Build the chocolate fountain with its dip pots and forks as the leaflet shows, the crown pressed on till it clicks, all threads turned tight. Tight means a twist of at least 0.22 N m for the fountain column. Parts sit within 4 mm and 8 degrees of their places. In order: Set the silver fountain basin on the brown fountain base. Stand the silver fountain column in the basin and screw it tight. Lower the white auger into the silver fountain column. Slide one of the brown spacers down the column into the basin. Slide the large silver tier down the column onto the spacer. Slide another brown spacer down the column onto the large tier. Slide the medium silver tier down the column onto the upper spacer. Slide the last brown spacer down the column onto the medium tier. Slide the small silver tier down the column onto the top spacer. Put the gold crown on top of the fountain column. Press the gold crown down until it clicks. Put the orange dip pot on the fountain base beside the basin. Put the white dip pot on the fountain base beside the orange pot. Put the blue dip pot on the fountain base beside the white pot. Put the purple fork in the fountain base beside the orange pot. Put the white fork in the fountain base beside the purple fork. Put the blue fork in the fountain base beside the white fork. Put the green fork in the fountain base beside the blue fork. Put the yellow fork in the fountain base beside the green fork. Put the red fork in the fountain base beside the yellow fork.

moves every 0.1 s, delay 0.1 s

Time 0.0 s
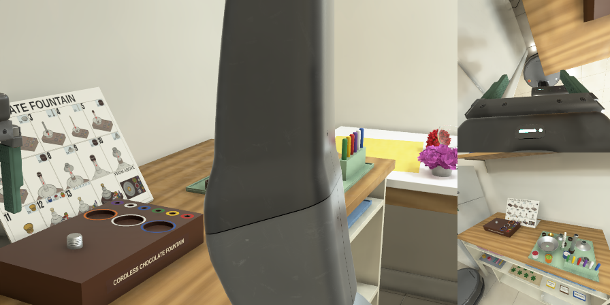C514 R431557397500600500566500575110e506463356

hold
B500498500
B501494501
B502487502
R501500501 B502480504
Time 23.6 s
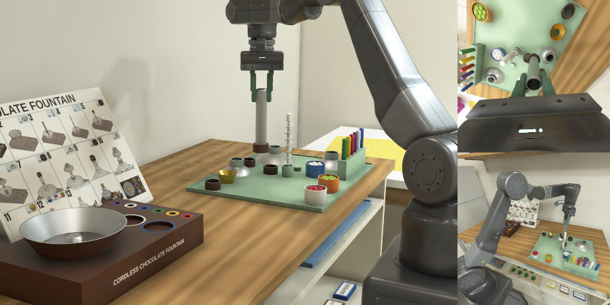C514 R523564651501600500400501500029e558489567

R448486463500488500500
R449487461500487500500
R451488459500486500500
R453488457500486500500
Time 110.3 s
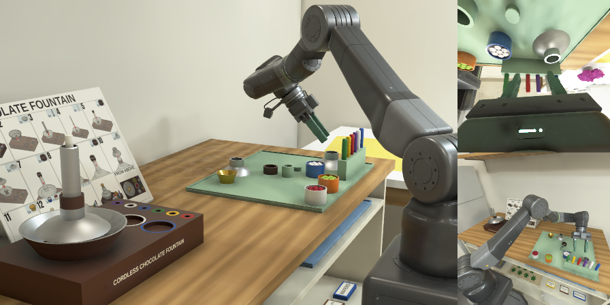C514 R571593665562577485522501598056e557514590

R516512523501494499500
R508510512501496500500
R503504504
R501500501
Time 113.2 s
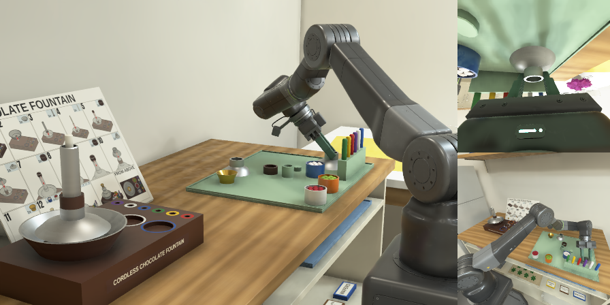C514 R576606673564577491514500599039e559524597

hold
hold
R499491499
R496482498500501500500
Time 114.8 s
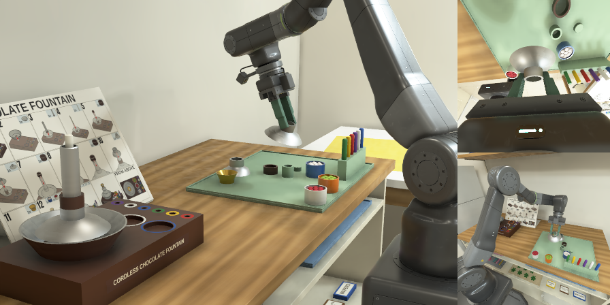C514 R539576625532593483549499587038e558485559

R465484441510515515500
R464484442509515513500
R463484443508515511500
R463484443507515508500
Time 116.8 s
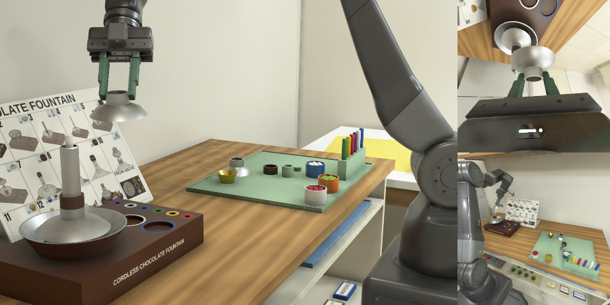C514 R450540508499579439600499498038e541479517

R468499454496508501500
R474505463498506501500
R483509477499504501500
R493510490
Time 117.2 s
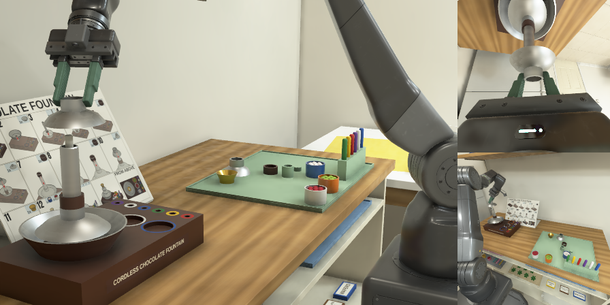C514 R437541489492577437599500487038e534483511

R499506498499501500500
hold
hold
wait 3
R502499502
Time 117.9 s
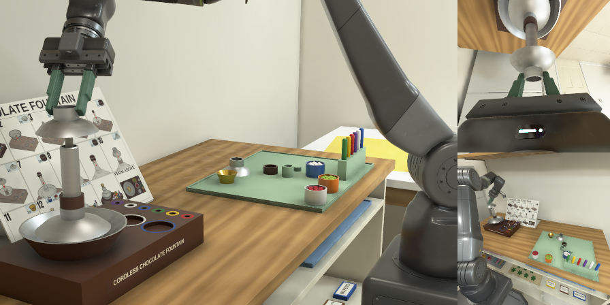C514 R435544488491577436599500486038e532484510

hold
hold
hold
R502506501
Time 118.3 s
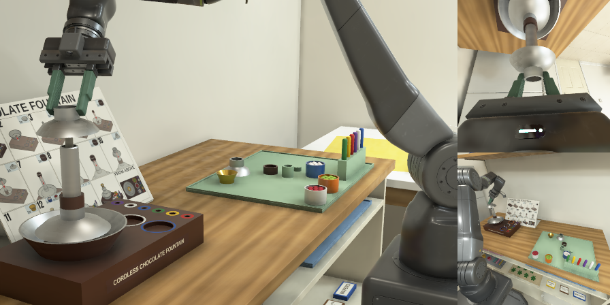C514 R436544488491577436599500486038e533484510

R502514501
R501519500500500501500
R501520500
R502518500
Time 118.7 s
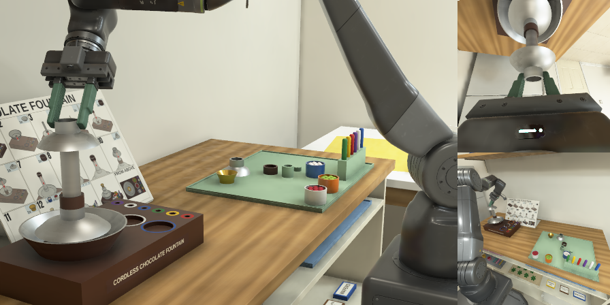C514 R436549488491576436599500486038e532485510

R502516501
R502523501501500500500
R501532501
R501535500
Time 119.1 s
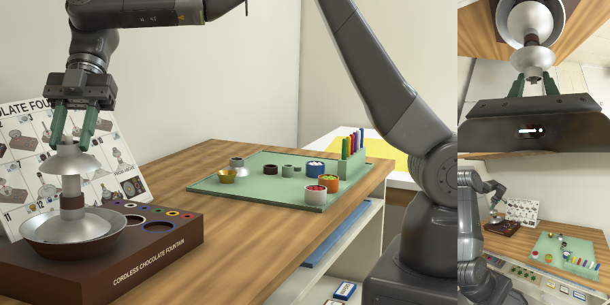C514 R436558489491577437599501486038e530486510

R501531500
R502522501
R502513501
R502506501
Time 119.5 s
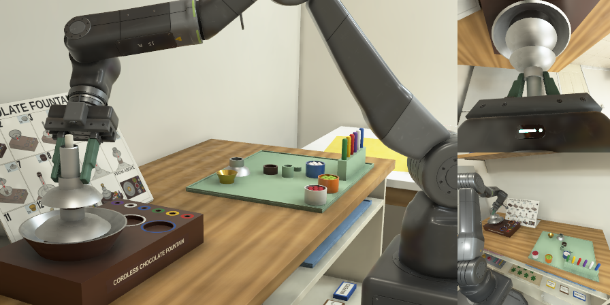C514 R436573488491577437599500486038e526489510

hold
hold
R501499500500500500518
hold
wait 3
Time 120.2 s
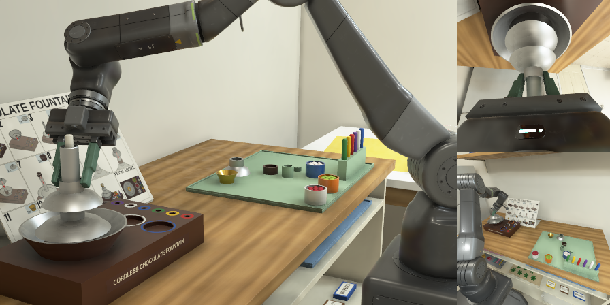C514 R436574488491577437599500486038e526490510

hold
hold
hold
R502492506
R503485513
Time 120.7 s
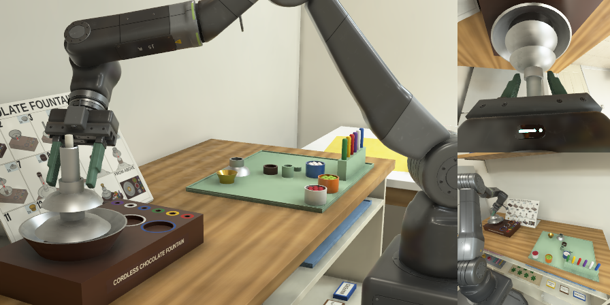C514 R436574489491577437599500486056e526490510

R507478524501499500500
R511475534502497500500
R519481546503495500500
R527492555504492500500
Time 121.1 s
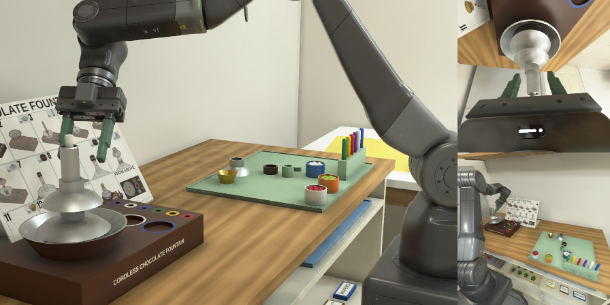C514 R439564501493578438599501489056e529487514

R531500558505490500500
R532504557506490500500
R533507556506489500500
R533508556507487500500
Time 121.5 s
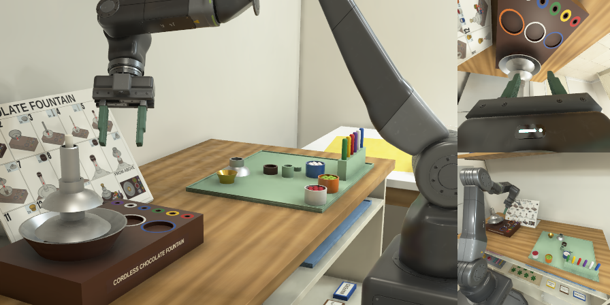C514 R453565525501583444600501503056e533485522

R533510557508487500500
R533511556508486501500
R534512556508486502500
R534512556508485502500
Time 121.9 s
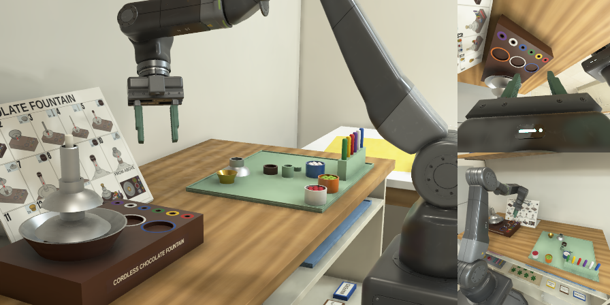C514 R467569550510588454597501523056e536485530

R533512556509485502500
R533513556509485503500
R533514556508485504500
R533514555508484504500
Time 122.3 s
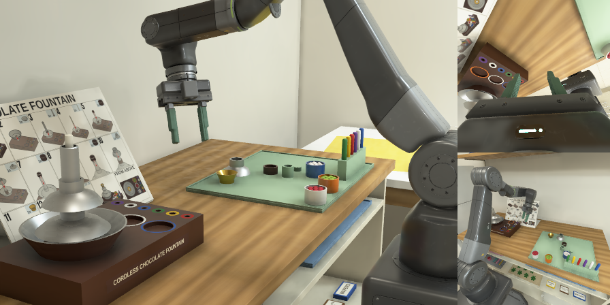C514 R480574571514593466591501541056e540484537

R532514555508484504500
R532514555508485505500
R533514555507486505500
R533514555507486505500
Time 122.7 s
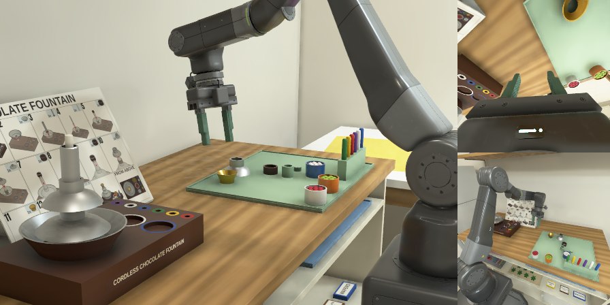C514 R497581598514597482578501563056e545485545

R532515555506486506500
R531516555506487506500
R532516555506488505500
R531515554505488505500
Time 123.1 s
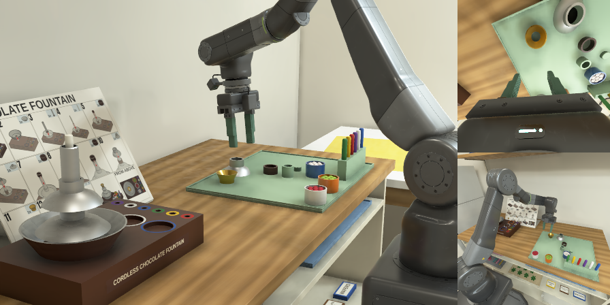C514 R511588622508599492564501577056e550487555

R531516553504489505500
R530517551504491504500
R526517544503493503500
R521516535502495503500
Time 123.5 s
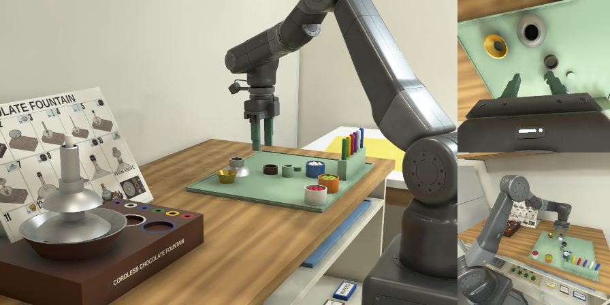C514 R525595645503600498551500586056e555492568

R514513522502497502500
R507510511501498501500
R502505503
hold
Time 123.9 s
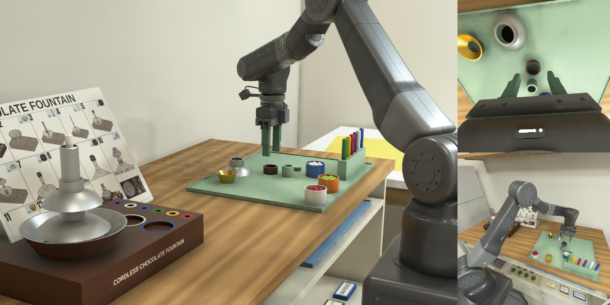C514 R530600654500600499547500588056e557498576

R500499498501500500500
hold
hold
hold
